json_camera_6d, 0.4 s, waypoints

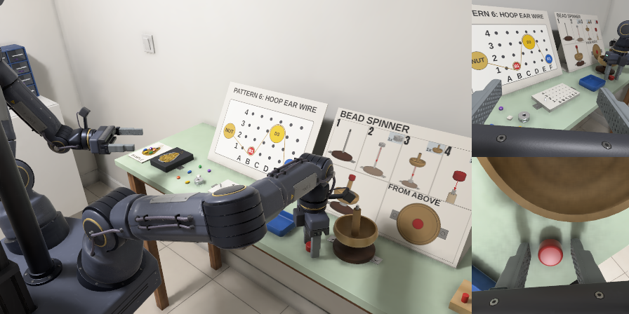R 193 227 1012, 6 89 46, 15 45 -88, 46. L -309 -54 1217, 100 0 1, 1 44 -90, 110. Camera 696, -7 -88 -46
{"right": {"position": [0.193, 0.227, 1.012], "rotation": [0.987, -0.121, 0.105, 0.149, 0.446, -0.882], "gripper": 0.046}, "left": {"position": [-0.309, -0.054, 1.217], "rotation": [0.006, -0.896, -0.444, 0.007, 0.444, -0.896], "gripper": 0.110}}

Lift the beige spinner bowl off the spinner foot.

{"right": {"position": [0.197, 0.126, 0.954], "rotation": [0.904, -0.421, -0.071, 0.139, 0.447, -0.884], "gripper": 0.046}, "left": {"position": [-0.310, -0.054, 1.217], "rotation": [0.005, -0.896, -0.445, 0.007, 0.445, -0.896], "gripper": 0.110}}
